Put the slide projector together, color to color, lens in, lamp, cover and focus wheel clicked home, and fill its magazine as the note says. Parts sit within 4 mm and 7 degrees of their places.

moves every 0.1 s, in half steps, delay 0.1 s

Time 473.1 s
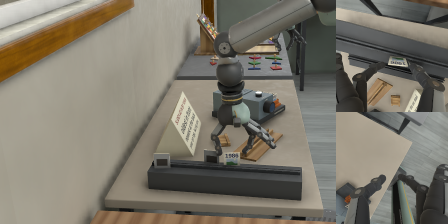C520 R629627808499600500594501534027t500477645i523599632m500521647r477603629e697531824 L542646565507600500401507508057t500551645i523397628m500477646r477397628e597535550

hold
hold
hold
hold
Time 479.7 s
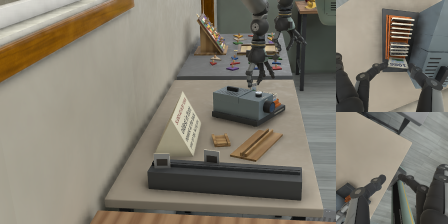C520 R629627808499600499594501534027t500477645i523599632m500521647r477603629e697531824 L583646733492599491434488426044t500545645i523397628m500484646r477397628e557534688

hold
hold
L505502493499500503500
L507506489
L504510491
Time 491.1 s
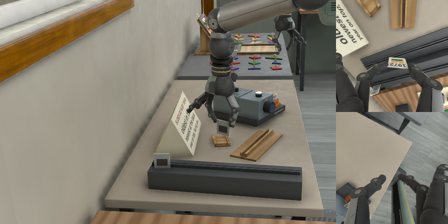C520 R629627808499600500594501534027t500477645i523599632m500521647r477603629e697531824 L535633601496600502574504433044t500545645i523397628m500484646r477397628e587534554

L557490615498540497500
L556490613498540497500e416490555
L553490613496540498500e406484570
L555490612496540498500e402486586
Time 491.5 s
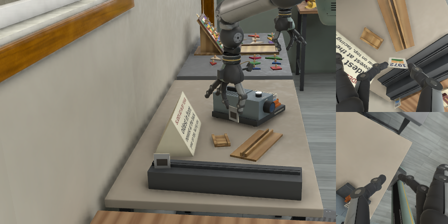C520 R629626808499600500594501534027t500477645i523599632m500521647r477603629e697531824 L547631626499600501550501413044t500545645i523397628m500484646r477397628e573532563

L558490614498540497500e402490602
L556490613499540498500e408488622
L557488615497540499500
L556488613497538499500e426478657
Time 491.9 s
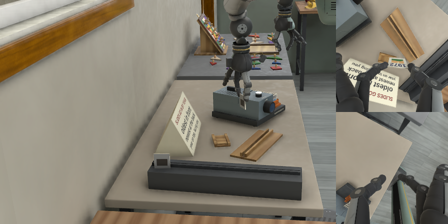C520 R629627808499600500594501534027t500477645i523599632m500521647r477603629e697531824 L558629650500600498521498402044t500545645i523397628m500484646r477397628e551529586

L557490615497540499500e441470672
L556490613497540499500e464466679
L557490612498542501500e485468675
L557490612498542501500e505482665
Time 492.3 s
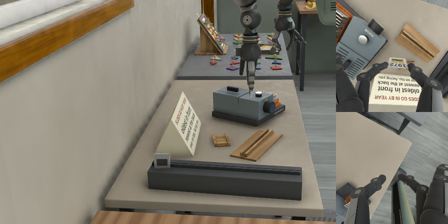C520 R629627808499600500594501534027t500477645i523599632m500521647r477603629e697531824 L570627675498600494491494401044t500545645i523397628m500484646r477397628e538523623

Re497498502 L557488612497542499500e520480657
L556490611497540499500e538468651
L553494608498540501500e550476640
L551502602498538501500e551496618
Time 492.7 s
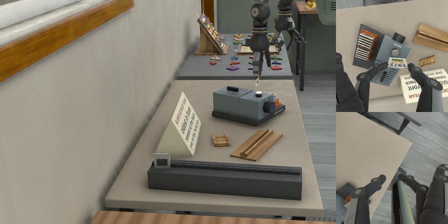C520 R629627808499600499594501534027t500477645i523599632m500521647r477603629e697531824 L581625700496600492461491408044t500545645i523397628m500484646r477397628e542517659

L546516589498532501500
L536530571498526501500
L526540550500518500500
L518544531500512500500
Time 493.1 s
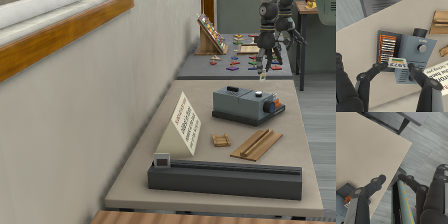C520 R630627808499600499594501534027t500477645i523599632m500521647r477603629e697531824 L591629720492599491439488421044t500545645i523397628m500484646r477397628e553519682

L509544516e513540523
L505538504503502501500e505540509
L502526499
L501512497
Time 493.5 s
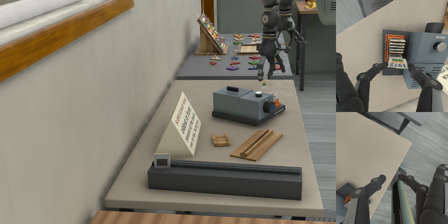C520 R629627808499600499594501534027t500477645i523599632m500521647r477603629e697531824 L593638725492599491435488425044t500545645i523397628m500484646r477397628e557528687

hold
L501500497
hold
hold
hold
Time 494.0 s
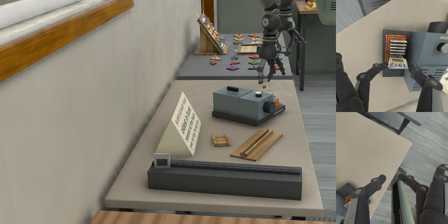C520 R629627808499600499594501534027t500477645i523599632m500521647r477603629e697531824 L593640725492599491435488425044t500545645i523397628m500484646r477397628e557529687

hold
hold
L501498495
hold
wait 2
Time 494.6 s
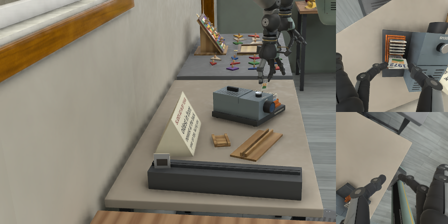C520 R629627808499600499594501534027t500477645i523599632m500521647r477603629e697531824 L593640725492599492435488425044t500545645i523397628m500484646r477397628e556529687

L498502497498500497500
L498506497499502494500
L500516496
L500524496
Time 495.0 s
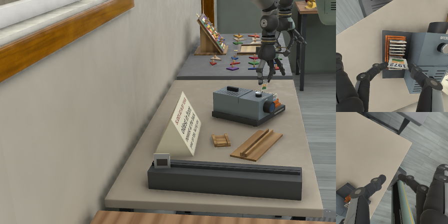C520 R629627808499600499594501534027t500477645i523599632m500521647r477603629e697531824 L592641725494599491434489426044t500545645i523397628m500484646r477397628e556530686

L501526497
L501522497
L501518497
L502514496
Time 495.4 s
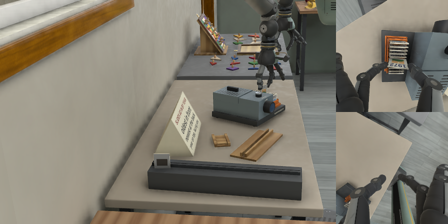C520 R629627808499600499594501534027t500477645i523599632m500521647r477603629e697531824 L592647725495599491434490426044t500545645i523397628m500484646r477397628e556534686

L503510498
L503506501502500499500
L498506497508500493500
L495510491514500488500
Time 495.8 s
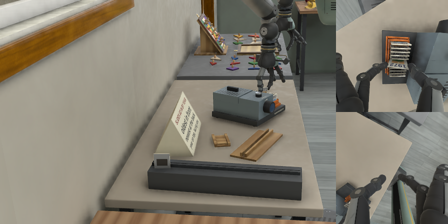C520 R629627808499600499594501534027t500477645i523599632m500521647r477603629e697531824 L593649725496600492434491426044t500545645i523397628m500484646r477397628e556536687

L493514488515500487500
L493518488515500489500
L495516491511500491500
L500512496
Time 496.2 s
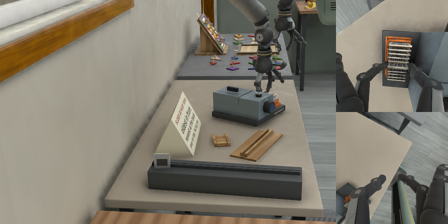C520 R629627808499600499594501534027t500477645i523599632m500521647r477603629e697531824 L592653723505600503434505425044t500545645i523397628m500484646r477397628e550539676

L501508497
hold
hold
hold
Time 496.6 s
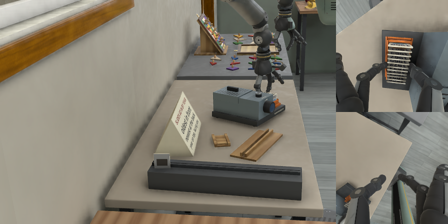C520 R630627808499600499594501534027t500477645i523599632m500521647r477603629e697531824 L592654723506600503434507425044t500545645i523397628m500484646r477397628e549540674

Lt500506500m500495500
Lt500510499m500496499
Lt500512499m500496499
L501498497502500499500t500506500m500495500
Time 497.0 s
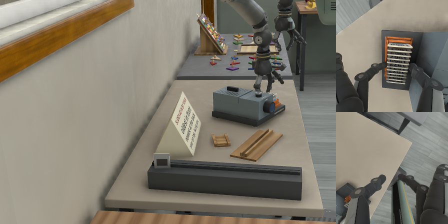C520 R629627808499600499594501534027t500477645i523599632m500521647r477603629e697531824 L591654723506600503434507425052t500551645i523397628m500481646r477397628e549540674

Lt500499500m500496501
Lm500498501
hold
Lt500498500
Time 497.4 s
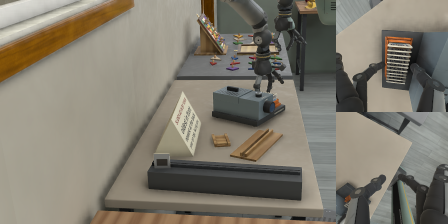C520 R629627808499600499594501534027t500477645i523599632m500521647r477603629e697531824 L591654723507600504434507426058t500552645i523397628m500477647r477397628e548540673

hold
hold
L502494499
L501484497
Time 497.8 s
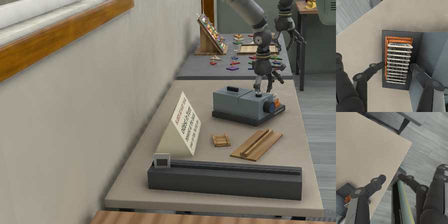C520 R629627808499600499594501534027t500477645i523599632m500521647r477603629e697531824 L591654723507600504434507425057t500551645i523397628m500477647r477397628e548540673

L502464496e499472503
L500446496500498500500
L492432486500494500500
L482430469500490500500
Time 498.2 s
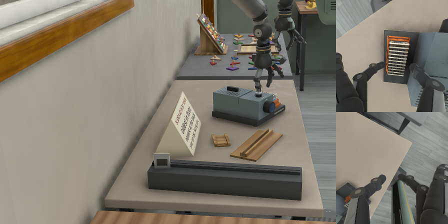C520 R629627808499600499594501534027t500477645i523599632m500521647r477603629e697531824 L591645723506600504435507425057t500551645i523397628m500477647r477397628e547535673

L469440449500482500500
L454456432500474500500e470460420
L441474414500466500500
L435490402500462500500
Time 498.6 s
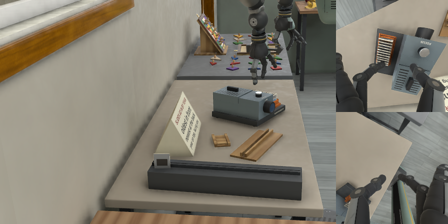C520 R629627808499600499594501534027t500477645i523599632m500521647r477603629e697530824 L583633711505600506448508415057t500551645i523397628m500477647r477397628e542525659

L431496395498458501500
L429496396498458501500e495490374
L430498397500458500500e506488370
L432498396500458500500
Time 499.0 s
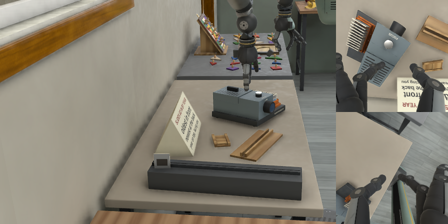C520 R629627808499600499594501534027t500477645i523599632m500521647r477603629e697530824 L568632688503600507477507403057t500551645i523397628m500477647r477397628e538523631

L431496395498458501500e528514364
L430498393498458501500e541522362
L429498396500458500500e549512380
L429498396500458500500e557518389
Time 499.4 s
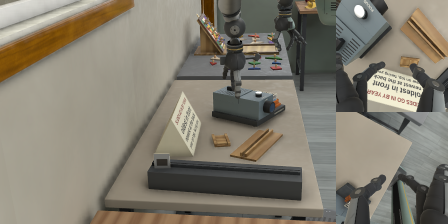C520 R629627808499600499594501534027t500477645i523599632m500521647r477603629e697531824 L552632666501600508510508401057t500551645i523397628m500477647r477397628e544525600

L429498396498458501500e559522402
L429498396498460501500
L430496397498460501500
L430496397498460501500
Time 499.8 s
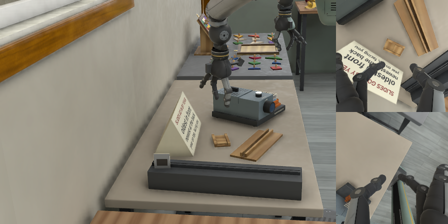C520 R629627808499600499594501534027t500477645i523599632m500521647r477603629e697531824 L536632643499600508540508409057t500551645i523397628m500477647r477397628e558528577

L429498396498458501500
L429498396498458501500
L428496398498458501500
L431496399498458501500e515498489
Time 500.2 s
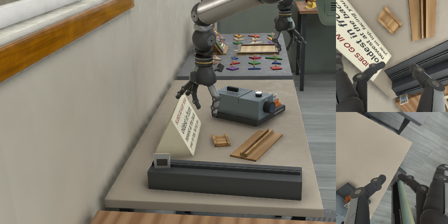C520 R629627808499600499594501534027t500477645i523599632m500521647r477603629e697531824 L520631621497600507567507426057t500551645i523397628m500477647r477397628e567530567

L430498397498458501500e505494497
L428496398498458501500
L428496398498458501500
L431498399498458501500
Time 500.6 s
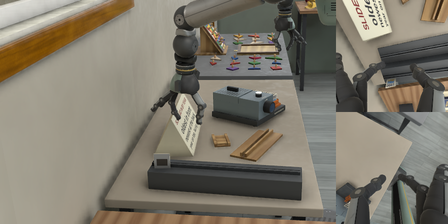C520 R629627808499600500594501534027t500477645i523599632m500521647r477603629e697531824 L504631598495600505587507452057t500551645i523397628m500477647r477397628e569530566

L434502400498460501500
L436506408499462503500
L446514422499468503500
L459524440498476501500e459512549
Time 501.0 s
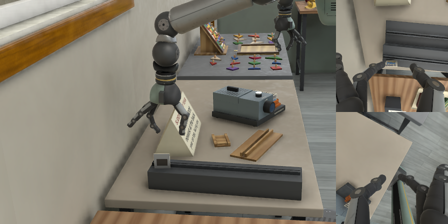C520 R629626808499600500594501534027t500477645i523599632m500521647r477603629e697531824 L489632577494600503598507480057t500551645i523397628m500477647r477397628e563531571

L475530461498486501500
L485526478498492501500
L497520490498496501500
L501510497
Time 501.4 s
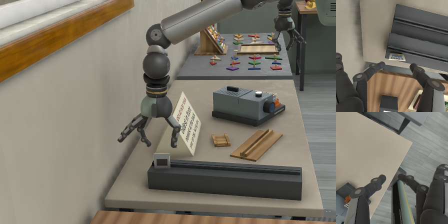C520 R629627808499600500594501534027t500477645i523599632m500521647r477603629e697531824 L483639569494600502599506490057t500551645i523397628m500477647r477397628e556535580

L504502500
hold
hold
L501498502
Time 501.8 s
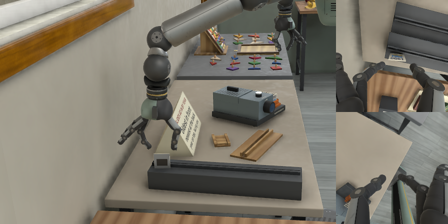C520 R629626808499600500594501534027t500477645i523599632m500521647r477603629e697531824 L483640569494600502599506490057t500551645i523397628m500477647r477397628e555536580

L501500502
L503506501
L503514501
L503524501
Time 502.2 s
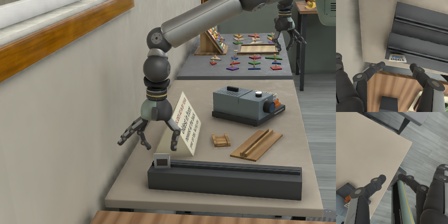C520 R629627808499600500594501534027t500477645i523599632m500521647r477603629e697531824 L483641569494600502599507490057t500551645i523397628m500477647r477397628e555536580

L504530500
L504524500
L503512501
L500504500
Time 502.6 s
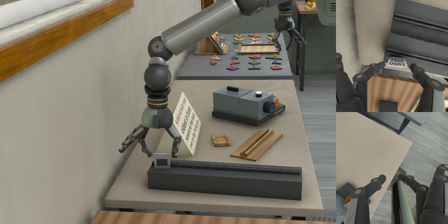C520 R629627808499600500594501534027t500477645i523599632m500521647r477603629e697531824 L483647569494600502599506490057t500551645i523397628m500477647r477397628e554539582

hold
hold
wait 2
L504496500
L505496501
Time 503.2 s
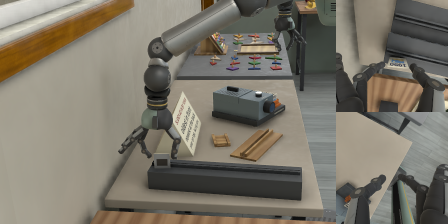C520 R629627808499600500594501534027t500477645i523599632m500521647r477603629e697531824 L483647569494600502599506490057t500551645i523397628m500477647r477397628e554540583

hold
hold
hold
L502498503
hold
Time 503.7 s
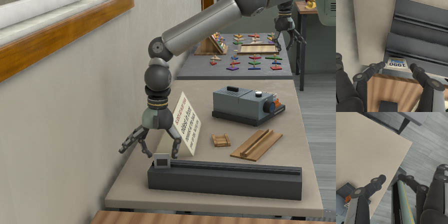C520 R629627808499600500594501534027t500477645i523599632m500521647r477603629e697531824 L483647570494600502599506490057t500551645i523397628m500477647r477397628e554540582

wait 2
Lt500495500m500505500
Lm500507499
Lm500508498
Lm500508498
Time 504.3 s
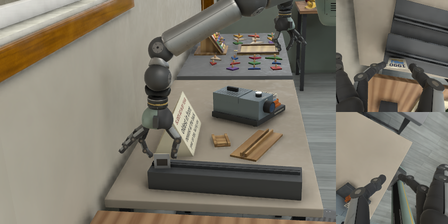C520 R629627808499600500594501534027t500477645i523599632m500521647r477603629e697531824 L483647570494600502599506490051t500548645i523397628m500480647r477397628e554540582

Lm500507498
Lt500497500m500507498
Lt500496500m500507498
Lt500494500
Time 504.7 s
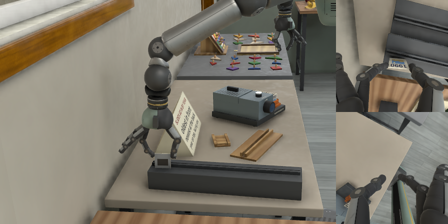C520 R629627808499600500594501534027t500477645i523599632m500521647r477603629e697531824 L483647570494600502599506490044t500548645i523397628m500486645r477397628e554540582

Lt500493500
Lt500491500
Lt500490500
hold
L503496501
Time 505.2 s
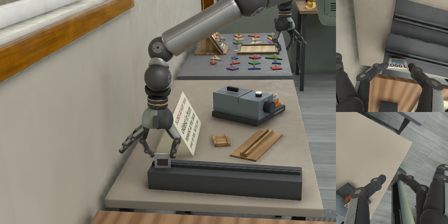C520 R629627808499600500594501534027t500477645i523599632m500521647r477603629e697531824 L483647570494600502599506490044t500546645i523397628m500485646r477397628e554540582

L503492501
L503482501
L503462501
L505446504500502500500
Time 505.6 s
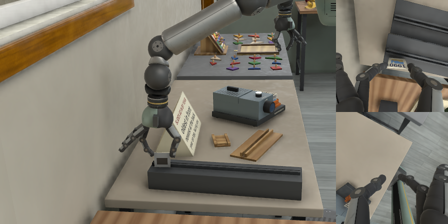C520 R629627808499600500594501534027t500477645i523599632m500521647r477603629e697531824 L483646570494600502599507490044t500545645i523397628m500484646r477397628e554539581

L512432514500506500500
L521428529500510500500
L532440548499518498500
L543456567499526498500
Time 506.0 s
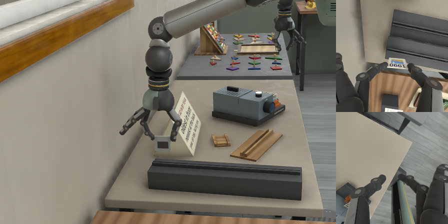C520 R629627808499600500594501534027t500477645i523599632m500521647r477603629e697531824 L486632573493600502599507485044t500545645i523397628m500484646r477397628e559532575

L553474589498532497500e523482475
L562490600498538497500e515488487
L566496607498540497500
L569498608498540497500
